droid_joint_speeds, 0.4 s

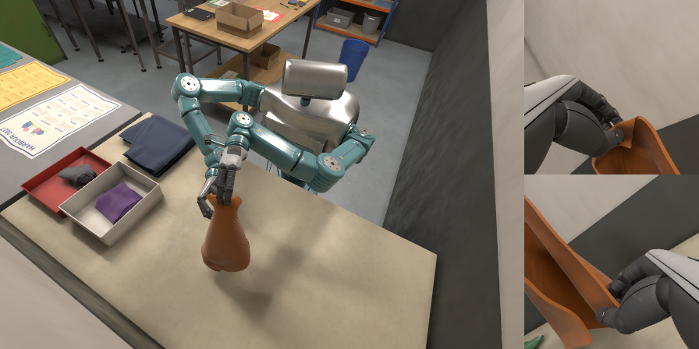R joints 129 32 -132 114 163 42 33, 629 -18 963, 31 93 -21, 95 -31 0, 4, tips 15 37 124, 21 57 125, 4 57 125. L joints 120 -1 -76 77 6 -112 81, 673 42 1171, 70 33 -63, -49 -42 -77, 1, tips 14 -43 122, 22 -59 126, 4 -59 126. Torso joints 156. Base. Camera 907 268 1684, -54 -29 -79, -55 83 7

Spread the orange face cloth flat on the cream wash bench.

[0.00, 0.00, 0.00, 0.00, 0.00, 0.00, 0.00, 1.00, 0.000, 0.014, 0.002, 0.000, -0.014, 0.002, 0.000, -0.014, 0.001, 0.00, 0.00, 0.00, 0.00, 0.00, 0.00, 0.00, 1.00, 0.000, 0.000, 0.000, 0.000, 0.000, 0.000, 0.000, 0.000, 0.000, 0.000, 0.000, 0.000, 0.000]
